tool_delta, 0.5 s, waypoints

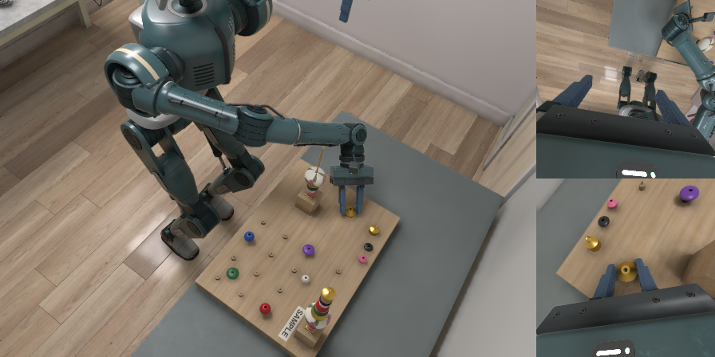R 307 1071 646, 6 71 -70, -100 0 -9, 35. L 265 662 985, 0 100 0, -57 0 -82, 110. Base. Camera 1118, 6 82 57, 100 -7 0

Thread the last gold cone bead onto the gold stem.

R523499450508500492497 L500500500 B500500500
